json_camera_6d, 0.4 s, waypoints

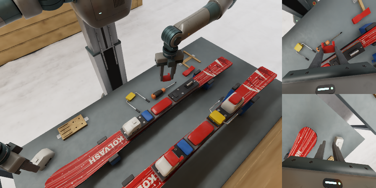R -432 288 623, 4 58 82, -92 -29 25, 29. L 141 -91 872, 4 58 81, 98 -17 6, 48. Base. Camera 801, -4 -58 -81
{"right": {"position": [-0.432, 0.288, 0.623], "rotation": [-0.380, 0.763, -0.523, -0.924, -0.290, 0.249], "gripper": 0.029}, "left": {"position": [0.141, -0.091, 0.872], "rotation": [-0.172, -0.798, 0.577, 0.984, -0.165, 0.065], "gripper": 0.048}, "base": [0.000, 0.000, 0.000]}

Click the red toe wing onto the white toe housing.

{"right": {"position": [-0.432, 0.288, 0.623], "rotation": [-0.380, 0.763, -0.523, -0.924, -0.290, 0.249], "gripper": 0.029}, "left": {"position": [0.047, 0.010, 0.777], "rotation": [0.382, -0.757, 0.530, 0.923, 0.288, -0.255], "gripper": 0.039}, "base": [0.000, 0.000, 0.000]}
